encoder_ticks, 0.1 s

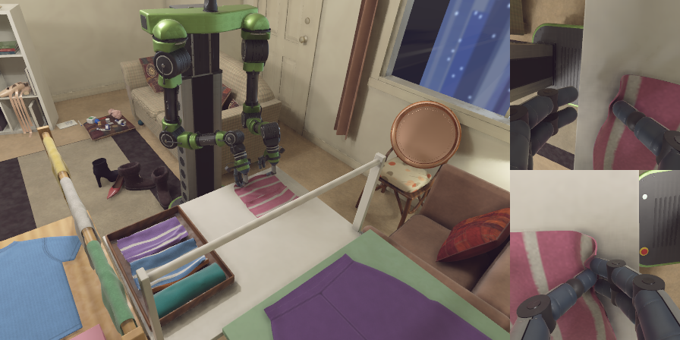R joints -32 -11 121 -20 -77 -147, 403 -43 19, -2 0 -100, -100 4 2, 0, tips 0 -7 146, 12 4 148, -12 5 148. L joints -22 -3 118 -9 -96 -160, 388 118 30, -35 0 -94, 94 1 -35, 35, tips 0 27 146, 12 -25 147, -12 -25 146. Torso joints 551. Base. Camera 1385 -756 1004, -63 51 -59, 60 80 5
1688,1923,3425,1819,1177,377,0,0,-7,146,12,4,148,-12,5,148,1799,2008,3388,1945,951,223,35,0,27,146,12,-25,147,-12,-25,146,551,0,0,2048

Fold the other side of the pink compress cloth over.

1689,1923,3424,1819,1179,378,0,0,5,142,12,-6,144,-12,-3,144,1798,2005,3388,1943,960,224,35,0,27,146,12,-25,147,-12,-25,146,551,0,0,2048
